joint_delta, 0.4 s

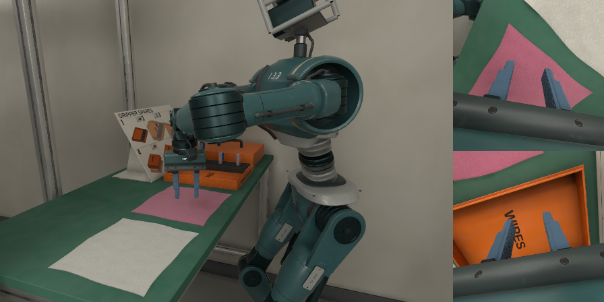R joints 78 70 -89 134 76 -76 3, 346 -231 94, 12 11 -99, 87 -49 5, 42. L joints 86 35 -98 116 -97 82 -10, 374 102 80, -1 1 -100, 100 -3 -1, 42. Torso joints 398. Base. Camera 359 868 389, -12 -96 -24, -99 12 0

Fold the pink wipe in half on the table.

R525297468421514442456500 L489490495489488491498500 T497 B500500500
